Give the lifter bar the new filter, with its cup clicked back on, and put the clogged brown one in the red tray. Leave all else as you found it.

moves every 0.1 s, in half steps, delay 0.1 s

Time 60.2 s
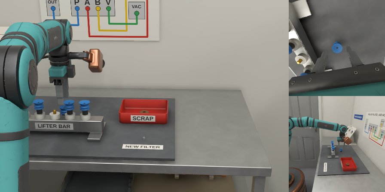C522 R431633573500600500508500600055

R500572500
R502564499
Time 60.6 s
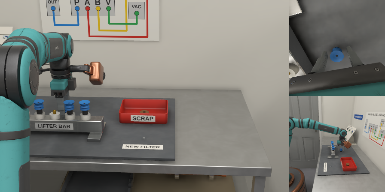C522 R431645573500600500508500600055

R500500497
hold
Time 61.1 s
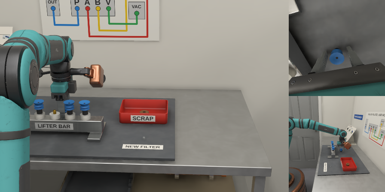C522 R431646573500600500508500600054

R500496497500500500460
R502498499500500500490
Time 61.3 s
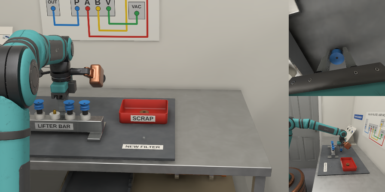C522 R431646573500600500508500600032

R502498499500500500490
R502498499500500500490
R500482497
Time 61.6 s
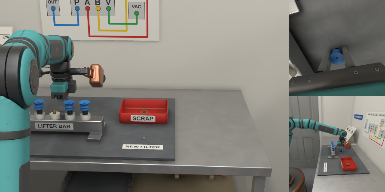C522 R431646573500600500508500600031

R501458494
R500428477
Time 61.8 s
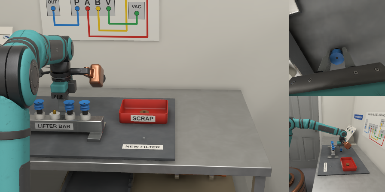C522 R431646573500600500508500600031

R498410450
R495408421
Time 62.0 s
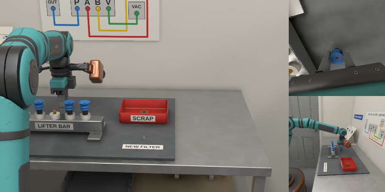C522 R431638571500600500508500600031

R493420400
R494436394
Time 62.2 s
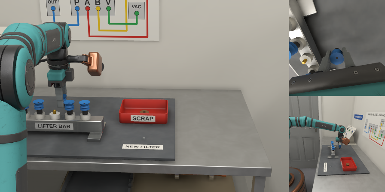C522 R431632566500600500508500600031

R495448401
R497470423
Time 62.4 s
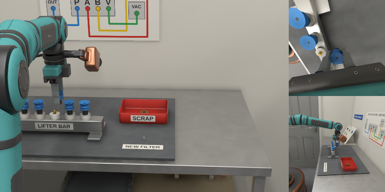C522 R430625554500600500508500600031

R498500450
R499518473
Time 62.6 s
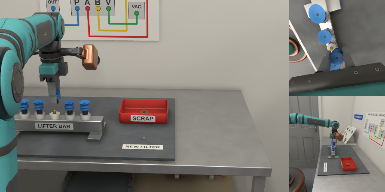C522 R430622547500600500508500600031

hold
hold
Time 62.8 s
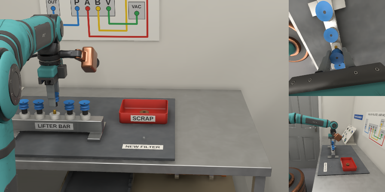C522 R430624546500600500508500600031

hold
hold
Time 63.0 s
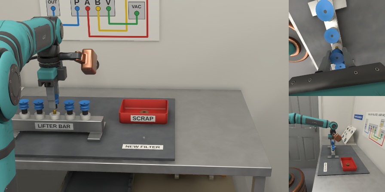C522 R429625545500600500508500600031

R500502497
R500506497
R500510497
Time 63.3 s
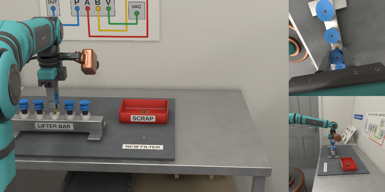C522 R429625545500600500508500600031

R500510497
R500508497
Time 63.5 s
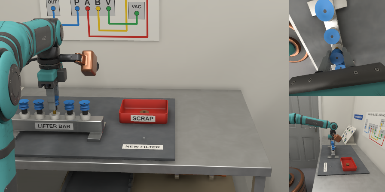C522 R429626545500600500508500600031

R500506497
R500504497
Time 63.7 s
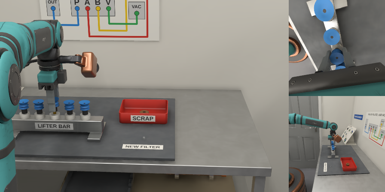C522 R429627545500600500508500600031

hold
hold
R500506497
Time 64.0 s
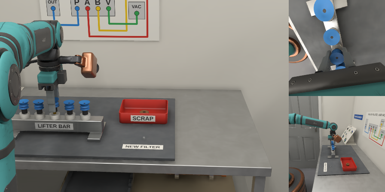C522 R429627545500600500508500600031

R502512499
R502518499
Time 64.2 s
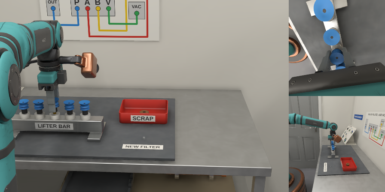C522 R429628545500600500508500600031

R502524499
R500526497
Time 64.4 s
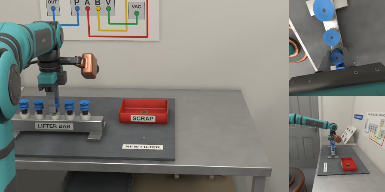C522 R429628545500600500508500600031

R500530497
R500530497
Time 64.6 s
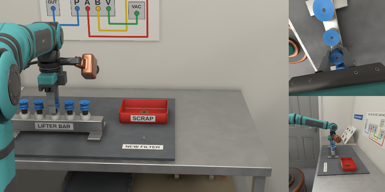C522 R429629545500600501508499600031

hold
hold
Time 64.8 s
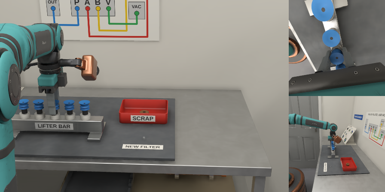C522 R429630545500600500508500600031

R500512497
R500504497
R500498497
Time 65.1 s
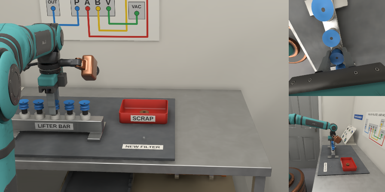C522 R429630545500600500508500600031

R500492497
hold
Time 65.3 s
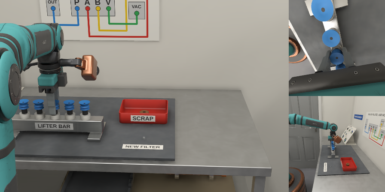C522 R429630545500600500508500600031

hold
R500496497
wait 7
R500498497500500500535
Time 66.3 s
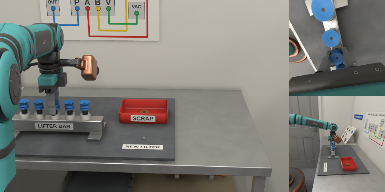C522 R429630545500600500508500600031

hold
hold
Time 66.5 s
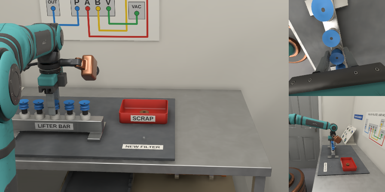C522 R429630545500600500508500600061

hold
hold
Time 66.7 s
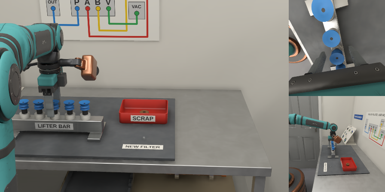C522 R429630545500600500508500600066

R502474499
R502442499
R500404497
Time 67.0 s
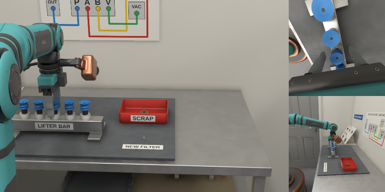C522 R429629545500600499508500600066

R500382497
R500382497
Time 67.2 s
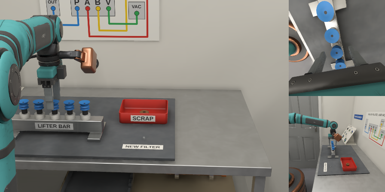C522 R429621545500600500508500600066

R500398497
R500430497
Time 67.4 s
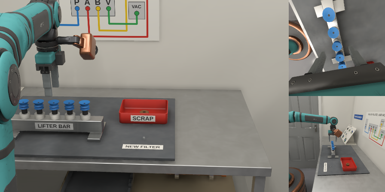C522 R429610545500600500508500600066

R500462497
hold
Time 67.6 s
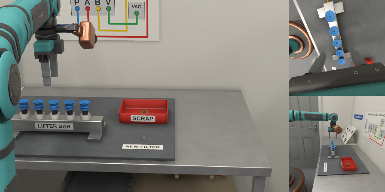C522 R429602545500600500508500600066

hold
hold
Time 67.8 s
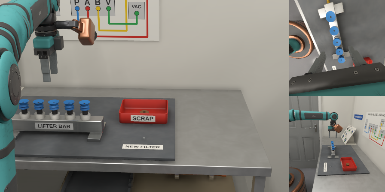C522 R429601545500600500508500600066

hold
hold
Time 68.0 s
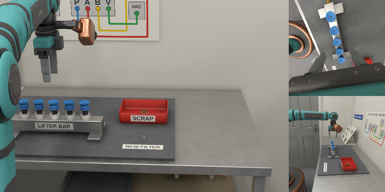C522 R429601545500600500508500600066

hold
hold
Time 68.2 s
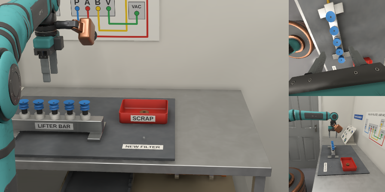C522 R429601545500600500508500600066

hold
hold
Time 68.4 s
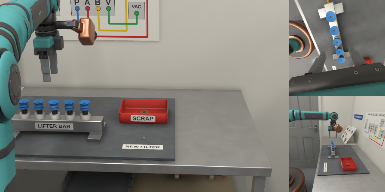C522 R429601545500600500508500600066

done
